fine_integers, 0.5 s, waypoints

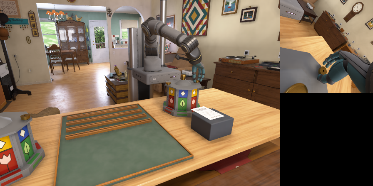R 509 40 163, 0 0 -100, -22 98 0, 31, tips 13 17 104, 20 61 106, 6 61 106. Base. Camera 1178 -589 381, -87 38 -32, 40 92 -2
50865,3960,16270,-3496,31169,55,3146,1272,1704,10444,2030,6106,10566,575,6114,10557,0,0,0

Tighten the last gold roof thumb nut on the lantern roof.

50761,3916,15744,-5982,30857,-27,3133,1319,1748,10448,2030,6099,10568,578,6107,10561,0,-9,0
